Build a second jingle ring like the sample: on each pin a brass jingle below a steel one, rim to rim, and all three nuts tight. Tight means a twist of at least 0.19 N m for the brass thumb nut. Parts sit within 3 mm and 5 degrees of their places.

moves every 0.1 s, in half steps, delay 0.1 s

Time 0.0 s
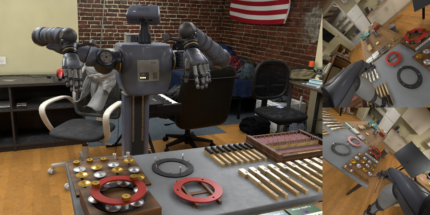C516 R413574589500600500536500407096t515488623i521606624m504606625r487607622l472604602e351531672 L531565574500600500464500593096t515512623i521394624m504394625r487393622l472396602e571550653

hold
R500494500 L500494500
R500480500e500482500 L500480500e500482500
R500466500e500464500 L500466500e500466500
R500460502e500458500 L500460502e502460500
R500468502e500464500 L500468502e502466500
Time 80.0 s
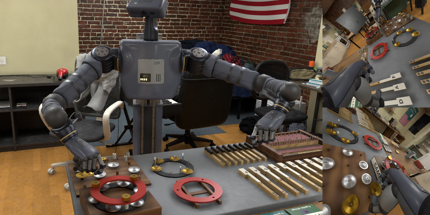C516 R443631505502600499593498464023t516520607i517572608m506544564r490542557l478542552e390594583 L594613534500600500582500557031t516485607i516421608m506456574r491460566l479461559e618574623

R593488541503532501500
R600490541501534502500
R602492542501536502500
R600496542501536502500
R600502542500534500500
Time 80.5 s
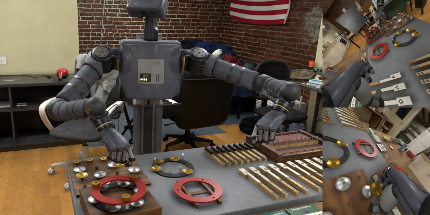C516 R469628516500600500578500437023t516520607i517572608m506544564r490543557l478542552e394599584 L594613534500600500582500557031t516485607i516421608m506456574r491460566l479461559e618574623

R600506542499534498500
R598510541497536499500
R598512541497536499500
R596514542497534499500
R591518540497532499500
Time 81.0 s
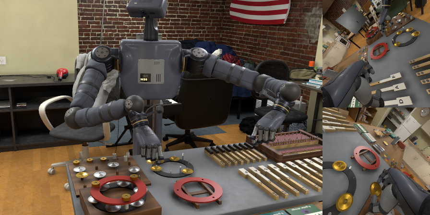C516 R496630527501600499553498415023t516520607i517572608m506544564r490543557l478542552e412607583 L594613534500600500582500557031t516485607i516421608m506456574r491460566l479461559e618574623

R571526531497524499500
R550534520499516498500e547514508
R524532510500510500500
R506526504
R501514502
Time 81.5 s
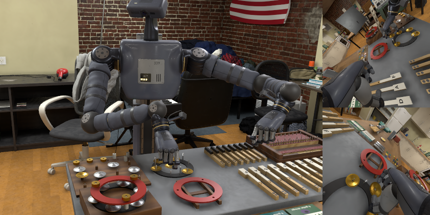C516 R511638533501600497537497407023t516520607i517572608m506544564r490543557l478542552e428613585 L594613534500600500582500557031t516485607i516421608m506456574r491460566l479461559e618574623

R500504500
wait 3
R500502500
R502504499501500502500
R502508499
R501512497
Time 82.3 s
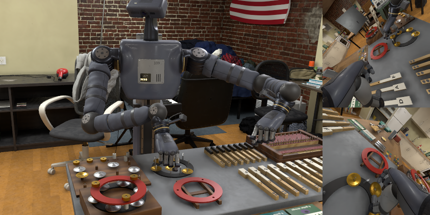C516 R511639533500600497537498407023t516520607i517572608m506544564r490543557l478542552e429613585 L594613534500600500582500557031t516485607i516421608m506456574r491460566l479461559e618574623

R500516500
R500518500
R500520500
R500516500
R498510501
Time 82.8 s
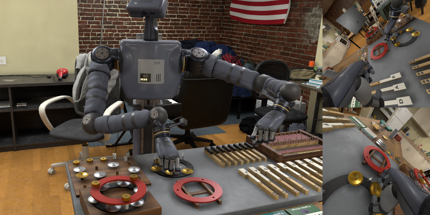C516 R511644533500600498537498407023t516520607i517572608m506544564r490543557l478542552e429615587 L594613534500600500582500557031t516485607i516421608m506456574r491460566l479461559e618574623

hold
R500502500i500496499m500500501r500499501l500499501
hold
hold
Rt500502499i500497499
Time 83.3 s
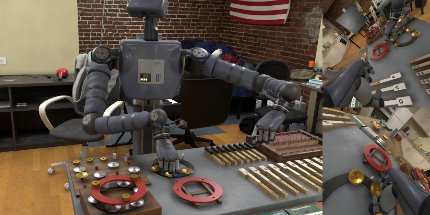C516 R511645533500600498537498407023t516520607i517572608m506544565r490542558l478541552e429615587 L594613534500600500582500557031t516485607i516421608m506456574r491460566l479461559e618574623

Rt500501500i500499500
Rt500499500i500501500
Rt500497500i500502500
Rt499496500i500504500
Rt499496501i499506500m500499503r500500502l500500502
Rm500499505r500498503l500500503
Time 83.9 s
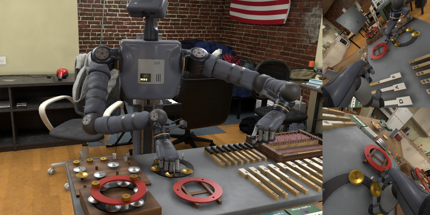C516 R511645533500600498537498407027t516517607i516575608m506544565r490542558l478541553e429615587 L594613534500600500582500557031t516485607i516421608m506456574r491460566l479461559e618574623

Rt500499500m500500506r500497504l500500503
R500496500i500500499m500500506r500498504
R500486500r500500502l500500502
R498470501m500500503r500500502
R494450500501498502500r500500502
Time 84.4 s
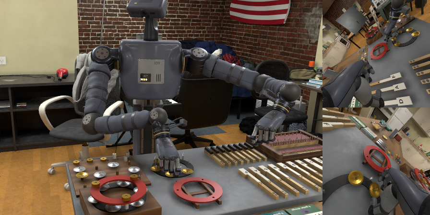C516 R511643533500600498537498407030t516516607i516578607m506543573r490539563l478541557e429614587 L594613534500600500582500557031t516485607i516421608m506456574r491460566l479461559e618574623

R486438497501496502500r500500502l501500501
R464444491500488500500r500501502l501498502
R441458488502480499500l500500501e438478487
R417474483503474501500l500499501e413476495
R401486481503470501500
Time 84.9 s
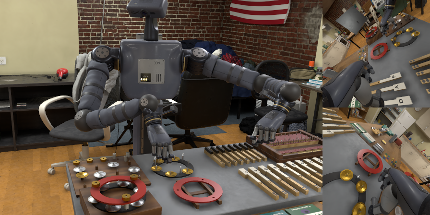C516 R501630531500600498548498412030t516516607i516578607m506544574r490540566l478540559e422610583 L594613534500600500582500557031t516485607i516421608m506456574r491460566l479461559e618574623

R396492481502468499500
R396494481502466499500l501500501
R396496479502466499500
R396500479504468498500
R396504481502468499500
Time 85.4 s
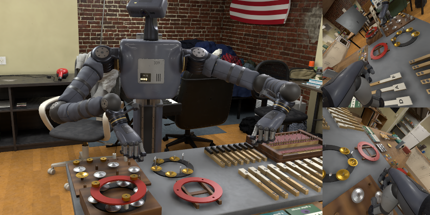C516 R470628525500600500574500433030t516516607i516578607m506544574r490540566l479539560e391601588 L594613534500600500582500557031t516485607i516421608m506456574r491460566l479461559e618574623

R396508481500466500500
R396512481501466497500
R398514480501468497500
R403512480499470498500
R411512483499472498500
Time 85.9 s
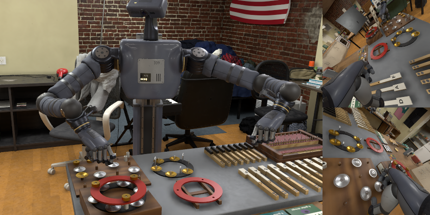C516 R442631520502600500591498458030t516516607i516578607m506544574r490540566l479539560e378594594 L594613534500600500582500557031t516485607i516421608m506456574r491460566l479461559e618574623

R434510489499478498500
R459506491500486500500
R481502495501492502500
hold
hold
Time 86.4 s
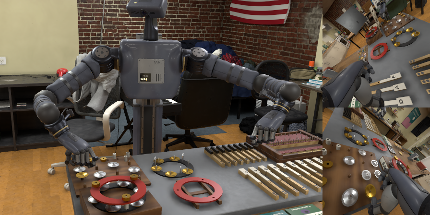C516 R432632517503600500595497470030t516516607i516578607m506544574r490540566l479539560e377593594 L594613534500600500582500557031t516485607i516421608m506456574r491460566l479461559e618574623

hold
R501506502t500498502i500502503
R501512502
R501522502
R501528502
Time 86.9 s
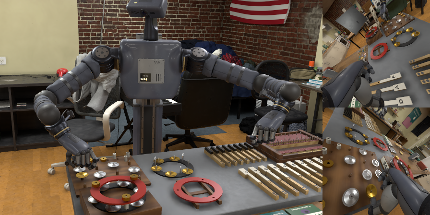C516 R432634518502600500595498470033t516514609i516580610m506544574r490540566l479539560e377593594 L594613534500600500582500557031t516485607i516421608m506456574r491460566l479461559e618574623

R501528502
R500524500
R500518500
R500512500
hold
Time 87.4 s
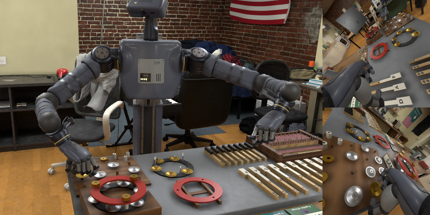C516 R432641518502600500595498470033t516514609i516580610m506544574r490540566l479539560e378596595 L594613534500600500582500557031t516485607i516421608m506456574r491460566l479461559e618574623

hold
hold
Rt501505497i501492497
Ri501490497
Ri500497498
Rt500505500i500499500
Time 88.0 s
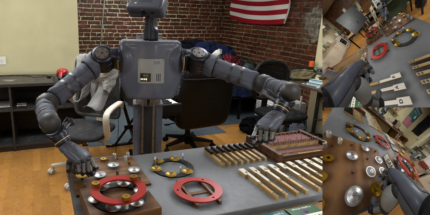C516 R432641518502600500595498470025t517518606i517573608m506544574r490540566l479539560e379596595 L594613534500600500582500557031t516485607i516421608m506456574r491460566l479461559e618574623

Rt500501500i500499500
Rt500501500i501496499m500500499r500500499l500500499
Rt500502499i501494498m500500497r500500497l500500497
Rt500503499
R500500500t500504499m500500497r500500497l501500497
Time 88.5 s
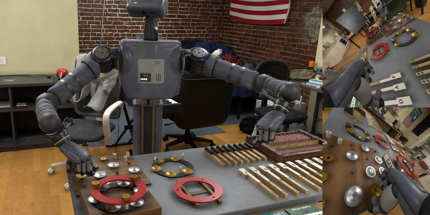C516 R432641518502600500595498470023t517520606i517572607m506544572r490540564l479540557e379596595 L594613534500600500582500557031t516485607i516421608m506456574r491460566l479461559e618574623

Rt500503500i500496500m500500497r500500497
R500498500t500501500i500498500m500500497l500500498
R500496500m500500497r500501498
Rl500501499
hold
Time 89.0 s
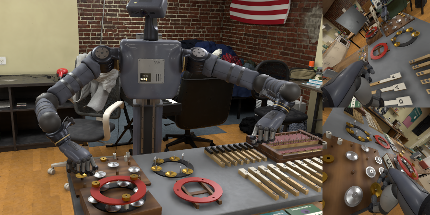C516 R432640518502600500595498470022t517520607i517572608m506544568r490540560l479540555e378596595 L594613534500600500582500557031t516485607i516421608m506456574r491460566l479461559e618574623

hold
R500486500
R503472501
R513460505
R527456513500498500500
R550464520500496500500
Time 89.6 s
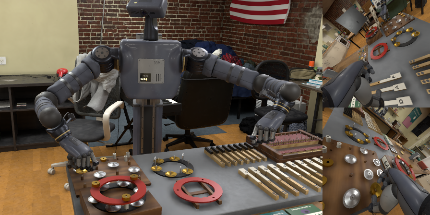C516 R434634519502600500595498470022t517520607i517572608m506544567r490541560l479541554e378594594 L594613534500600500582500557031t516485607i516421608m506456574r491460566l479461559e618574623

R573476528501496502500
R586488535501496502500
R592492537500496500500
R594494538500496500500
R594492538501496502500
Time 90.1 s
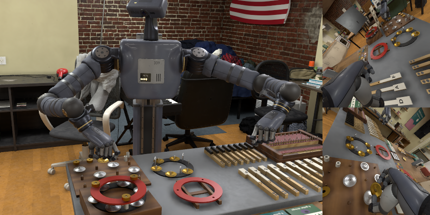C516 R453629526501600500596499473022t517520607i517572608m506544567r490541560l479541554e382596592 L594613534500600500582500557031t516485607i516421608m506456574r491460566l479461559e618574623

R594494538501494502500
R594496538
R594498538498496501500
R594500538498494501500
R594504538499494498500
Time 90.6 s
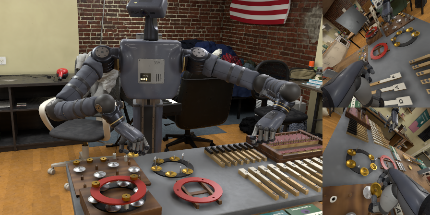C516 R479628537500600500597500477022t517520607i517572608m506544567r490541560l479541554e394600585 L594613534500600500582500557031t516485607i516421608m506456574r491460566l479461559e618574623

R594506538
R592508539499496498500
R592508539499496498500
R594508538499496498500
R594510537499496498500
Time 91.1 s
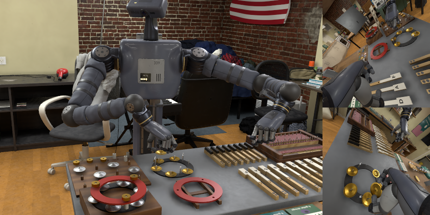C516 R507630548501600500598499482022t517520607i517572608m506544567r490541560l479541554e416606580 L594613534500600500582500557031t516485607i516421608m506456574r491460566l479461559e618574623

R589512536499496498500
R580516536499496498500
R562524528499496498500t500502499i501497499
R542530517r500501499
R520530507t500503499i501495499m500500499l500500499
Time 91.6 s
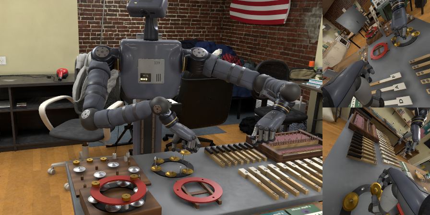C516 R529635557502600499599498486022t517520607i517572608m506544567r490541560l479541554e431608581 L594613534500600500582500557031t516485607i516421608m506456574r491460566l479461559e618574623

R505522502
R498512501r499501499
R498504501
hold
hold
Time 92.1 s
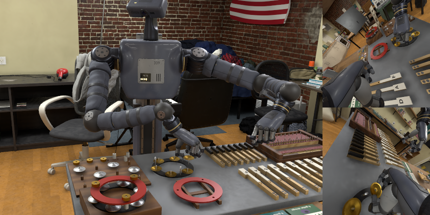C516 R530639557502600499599498486022t517520607i517572608m506544566r490542559l478541553e432610582 L594613534500600500582500557031t516485607i516421608m506456574r491460566l479461559e618574623

R500500500497498499500
R500502500
R501504502
R501506502497500499500
R500510500
R500516500
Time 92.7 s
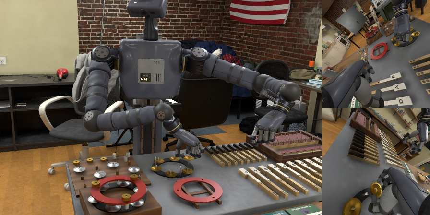C516 R530640558503600497599497486022t517520607i517572608m506544566r490542559l478541553e431610583 L594613534500600500582500557031t516485607i516421608m506456574r491460566l479461559e618574623

R500520500
R500520500
R500516500
R500510500
hold
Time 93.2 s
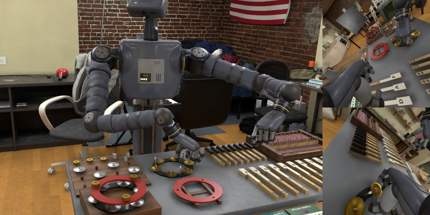C516 R530645557503600497599497486022t517520607i517572608m506544566r490542559l478541553e431612584 L594613534500600500582500557031t516485607i516421608m506456574r491460566l479461559e618574623

hold
hold
Rt500502499i500497499
Rt499500500i500499500
Rt500498500i500502500
Rt499497500i500503500
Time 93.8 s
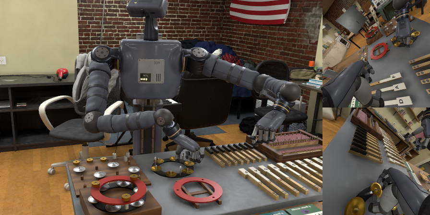C516 R531645557503600497599497486022t516520607i517572609m506544566r490542559l478541553e431612584 L594613534500600500582500557031t516485607i516421608m506456574r491460566l479461559e618574623

Rt499496501i500505500
Rt499496500i499506499m500500503r500500502l500500502
Rt500498500i499504499m500500505r500500503l501498503
Rm500500506r500498506
Rm500500505r500498504l501499504
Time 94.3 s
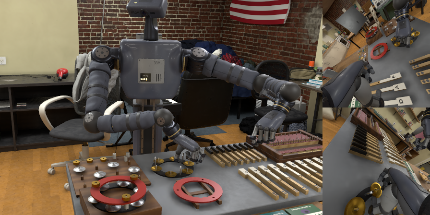C516 R531645557503600497599497486030t516516607i516579608m506544570r490542561l479539556e431612584 L594613534500600500582500557031t516485607i516421608m506456574r491460566l479461559e618574623

Rr500499503
R498494501r500500502
R498482501
R497464499
R497448497e497478477
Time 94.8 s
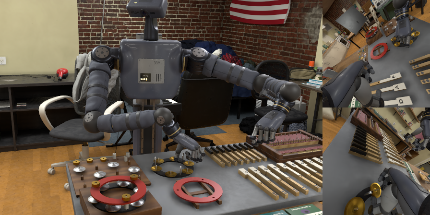C516 R530642558503600497599497487030t516516607i516579608m506544574r490540566l479539559e431611583 L594613534500600500582500557031t516485607i516421608m506456574r491460566l479461559e618574623

R484442494
R466448486501502502500
R444460476501506502500
R426476468503508503500
R414486465503508503500
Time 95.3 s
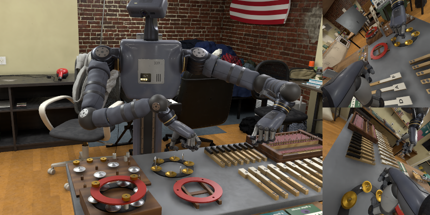C516 R521629553502600497599498483030t516516607i516579608m506544574r490541566l479539559e422605579 L594613534500600500582500557031t516485607i516421608m506456574r491460566l479461559e618574623

R410492462503508503500
R410498462505508502500
R410504462505508502500
R410510462503508501500
R410514462503508501500
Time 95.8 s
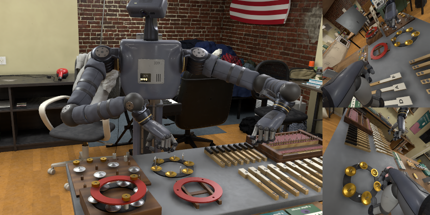C516 R499628544500600501597500477030t516516607i516579608m506544574r490541566l479539559e407603581 L594613534500600500582500557031t516485607i516421608m506456574r491460566l479461559e618574623

R416518466503508501500
R429520469502506499500
R447520477502504499500
R468516485
R484510494500502500500
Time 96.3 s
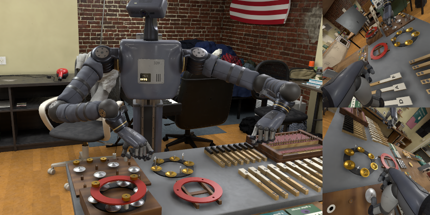C516 R477633535501600503596500470030t516516607i516579608m506544574r490541566l479539559e393602587 L594613534500600500582500557031t516485607i516421608m506456574r491460566l479461559e618574623

hold
hold
hold
R502506499t499498502i499501502
R502512499
R501520502
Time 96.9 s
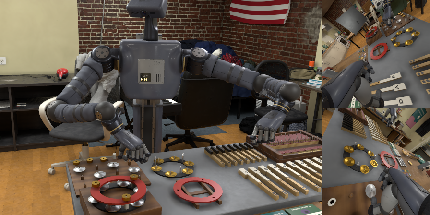C516 R476635535501600503595500470031t516515607i516579608m506544574r490541566l479539559e393602588 L594613534500600500582500557031t516485607i516421608m506456574r491460566l479461559e618574623

R501526502502500499500
R501528502
R500526500
R500520500
R500512500500498500500
